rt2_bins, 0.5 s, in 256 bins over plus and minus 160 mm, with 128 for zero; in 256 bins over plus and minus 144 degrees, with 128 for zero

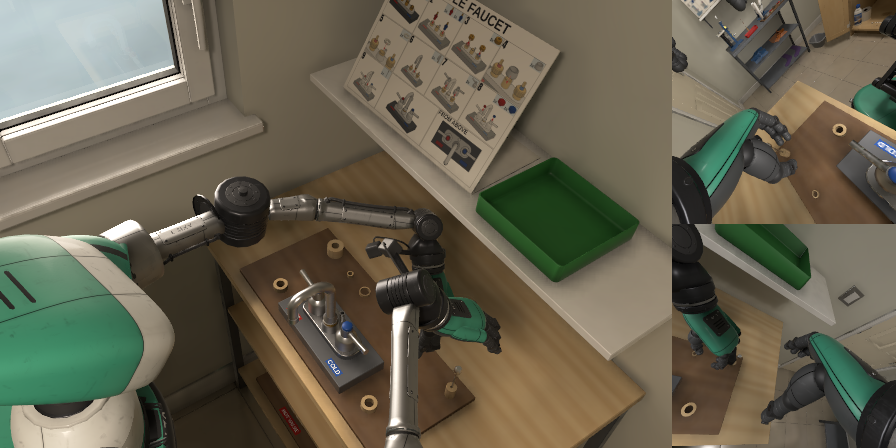R 570 27 328, 0 0 -100, 100 0 0, 96, tips 15 -12 123, 21 106 124, 4 106 125, -13 107 122, -28 104 102. L 583 152 172, -7 3 -100, 4 100 3, 30, tips 15 -24 125, 24 -70 125, 6 -69 125, -10 -40 66, -21 -39 60. Base. Camera 195 -479 1237, 22 65 -73, 95 -31 2

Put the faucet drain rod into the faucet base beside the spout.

0 128 128 128 128 128 128 0 128 128 128 128 128 128 128 128 128 128 128 128 128 128 128 172 86 116 127 126 148 174 128 128 128 128 128 128 128 128 128 128 128 128 128 128 128 128 128 128
